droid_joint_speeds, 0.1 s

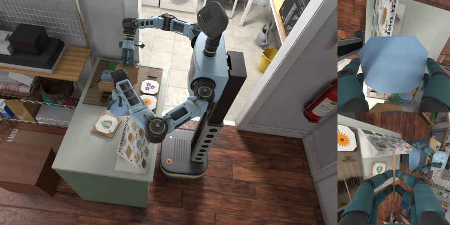R joints 68 43 -56 101 -76 75 143, 482 -42 1219, 0 71 -71, 0 71 71, 0, tips 19 -6 131, 19 8 131, -19 8 131, -19 -7 130. L joints 86 49 -79 104 -91 98 65, 473 195 1152, 0 0 -100, 98 17 0, 112, tips 19 71 128, 19 -74 127, -19 -73 127, -19 73 127. Torso joints 850. Base. Camera 271 881 2142, -4 -56 -83, -99 -6 9

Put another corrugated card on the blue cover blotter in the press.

[0.01, -0.02, -0.01, -0.02, -0.01, 0.00, 0.00, 1.00, 0.000, 0.000, 0.000, 0.000, 0.000, 0.000, 0.000, 0.000, 0.000, 0.000, 0.000, 0.000, 0.00, 0.00, 0.00, -0.02, 0.00, 0.00, -0.02, 0.00, 0.000, 0.000, 0.000, 0.000, 0.000, 0.000, 0.000, 0.000, 0.000, 0.000, 0.000, 0.000, 0.000, -0.004, -0.048, -0.62]
